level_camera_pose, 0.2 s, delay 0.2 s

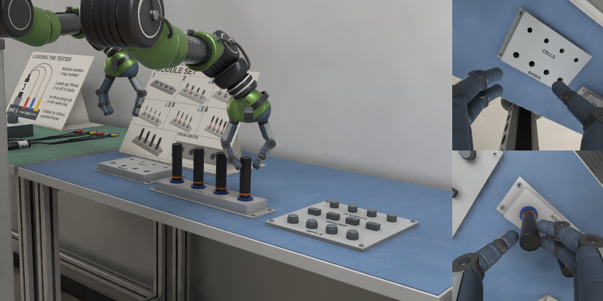R 50 282 1300, 0 100 2, -100 0 -5, 23, tips 0 -20 145, 12 20 146, -12 20 146. L -267 221 1631, 0 100 1, 96 0 -29, 60, tips 0 39 146, 12 -38 147, -12 -38 147. Base. Camera 388, 0 20 98, 100 -2 0
R512570575500600502400500495023t500500500i500500500m500500500 L433555658500600501596500471060t500500500i500500500m500500500 B500500500

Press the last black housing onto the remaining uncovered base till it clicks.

R513569575500600502400500495030t500496500i500503501m500503501 Lm500501500
